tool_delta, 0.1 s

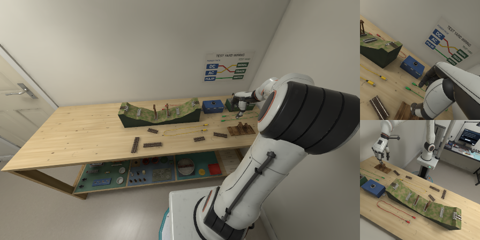R 372 545 602, -1 100 1, -12 -1 99, 34, tips 21 28 177, 21 105 178, 9 62 105, -14 57 94, -30 56 85. Base. Camera 726, 0 72 70, 100 0 0

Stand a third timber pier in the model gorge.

R455482522500499500501t500500500i500500500m500500500r500500500l500500500 B500500500
